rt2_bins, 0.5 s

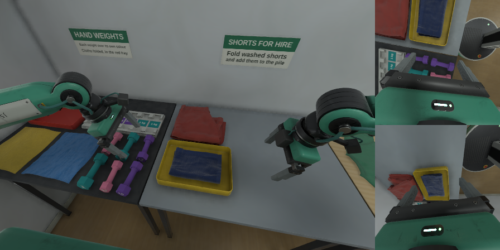R 436 -198 1069, 15 20 -97, -99 1 -15, 110. L 443 253 1069, 14 -35 -92, -99 1 -16, 110. Base. Head 9 43. Camera 136 13 1451, 72 11 -69, 15 -99 0

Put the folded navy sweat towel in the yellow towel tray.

1 128 128 128 128 128 128 0 128 128 128 128 128 128 0 128 128 128 128 128
